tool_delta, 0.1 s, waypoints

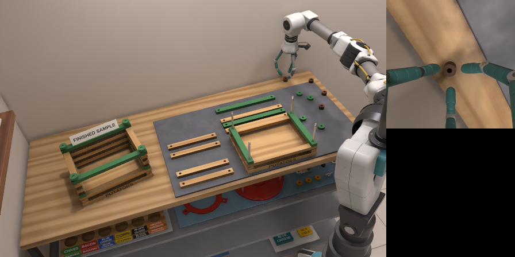R 362 1095 1592, -3 100 8, -70 4 -71, 37, tips 0 -25 199, 22 12 199, -22 13 200. Base. Camera 1144, -7 66 74, 99 11 0

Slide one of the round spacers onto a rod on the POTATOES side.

R499500502501499501501i500500500m500500500 B500500500
